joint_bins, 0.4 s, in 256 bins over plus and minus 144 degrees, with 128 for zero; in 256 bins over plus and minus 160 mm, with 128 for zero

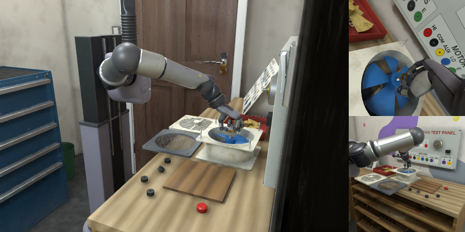R joints 121 45 51 112 -112 -48 69, 530 -99 84, 0 0 -100, 99 16 0, 9, tips 15 25 90, 14 56 92, 5 37 55, -9 36 48. Torso joints 697. Base. Camera 717 -1015 463, -39 86 -33, 91 41 0

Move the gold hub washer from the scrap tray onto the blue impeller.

128 128 128 128 128 128 128 0 128 128 128 128 128 128 128 128 128 128 128 128 128 128 128 128
